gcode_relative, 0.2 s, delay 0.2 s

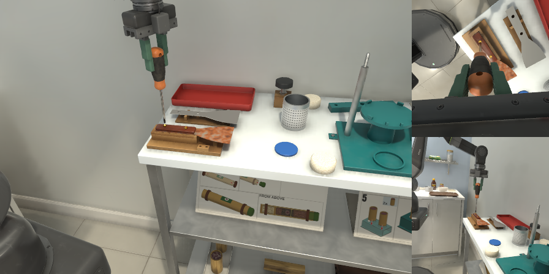R 520 -62 225, 0 0 -100, 94 -35 0, 31. Base. Camera -61 -446 492, 74 34 -58, 39 -92 -5

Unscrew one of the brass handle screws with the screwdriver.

G91 G1 X-0.9 Y1.8 Z0.2 A-0.1 B0.0 C-25.0 S0.0
